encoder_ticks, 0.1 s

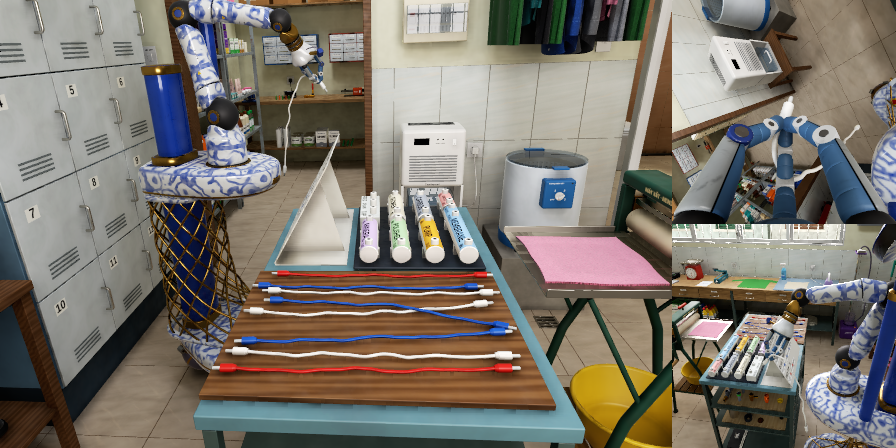R joints 3 -26 20 125 44 58 141, 328 242 1219, 27 57 -78, -70 -44 -56, 0, tips 0 -8 148, 5 3 147, -8 6 148. Torso joints 563. Base. Camera 963 -1399 1345, -31 87 -37, 95 32 -4
2085,1756,2274,3475,2553,2708,3655,0,0,-8,148,5,3,147,-8,6,148,563,0,0,2048

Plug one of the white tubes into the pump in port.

2085,1759,2274,3474,2552,2708,3656,0,0,0,144,-3,-2,142,3,-2,142,563,0,6,2036
